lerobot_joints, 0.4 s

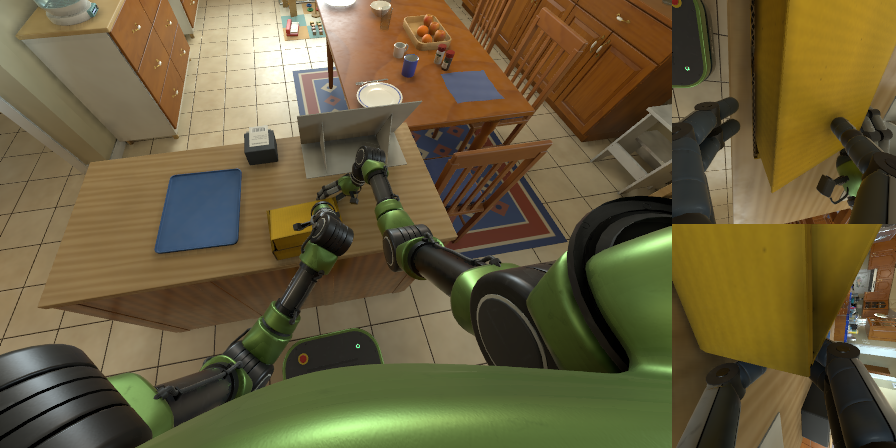R joints 2 29 57 24 -90 -97, 618 -69 862, -8 90 -44, -1 44 90, 0, tips 0 -4 145, 12 4 146, -12 4 146. L joints -46 2 112 -39 -75 -135, 469 -52 928, 25 1 -97, 97 3 25, 89, tips 0 55 145, 12 -51 147, -12 -51 147. Torso joints 653. Base. Head -12 61. Camera 97 -14 1641, 47 -10 -88, -20 -98 0
{"right_j1.pos": 1.7, "right_j2.pos": 29.1, "right_j3.pos": 56.9, "right_j4.pos": 23.8, "right_j5.pos": -90.2, "right_j6.pos": -96.7, "right_grip.pos": 0, "right_thumb_x.pos": 0.0, "right_thumb_y.pos": -4.2, "right_thumb_z.pos": 144.7, "right_index_x.pos": 11.5, "right_index_y.pos": 3.8, "right_index_z.pos": 146.1, "right_middle_x.pos": -11.5, "right_middle_y.pos": 3.6, "right_middle_z.pos": 146.1, "left_j1.pos": -46.5, "left_j2.pos": 2.4, "left_j3.pos": 111.6, "left_j4.pos": -39.1, "left_j5.pos": -75.1, "left_j6.pos": -134.9, "left_grip.pos": 71, "left_thumb_x.pos": 0.0, "left_thumb_y.pos": 55.1, "left_thumb_z.pos": 145.5, "left_index_x.pos": 11.5, "left_index_y.pos": -50.9, "left_index_z.pos": 147.0, "left_middle_x.pos": -11.5, "left_middle_y.pos": -50.9, "left_middle_z.pos": 146.8, "t1.pos": 653.0, "forward.pos": 0.0, "left.pos": 0.0, "turn_left.pos": 0.0, "pan.pos": -11.8, "tilt.pos": 61.2}

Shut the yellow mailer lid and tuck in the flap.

{"right_j1.pos": 1.7, "right_j2.pos": 29.0, "right_j3.pos": 57.0, "right_j4.pos": 23.8, "right_j5.pos": -90.2, "right_j6.pos": -96.7, "right_grip.pos": 0, "right_thumb_x.pos": 0.0, "right_thumb_y.pos": -3.2, "right_thumb_z.pos": 144.7, "right_index_x.pos": 11.5, "right_index_y.pos": 1.9, "right_index_z.pos": 145.2, "right_middle_x.pos": -11.5, "right_middle_y.pos": 2.0, "right_middle_z.pos": 145.8, "left_j1.pos": -43.6, "left_j2.pos": 5.3, "left_j3.pos": 109.0, "left_j4.pos": -30.8, "left_j5.pos": -80.6, "left_j6.pos": -138.9, "left_grip.pos": 71, "left_thumb_x.pos": 0.0, "left_thumb_y.pos": 55.2, "left_thumb_z.pos": 145.9, "left_index_x.pos": 11.5, "left_index_y.pos": -51.7, "left_index_z.pos": 146.8, "left_middle_x.pos": -11.5, "left_middle_y.pos": -51.8, "left_middle_z.pos": 146.6, "t1.pos": 652.8, "forward.pos": 0.1, "left.pos": 0.2, "turn_left.pos": 0.0, "pan.pos": -12.0, "tilt.pos": 61.2}
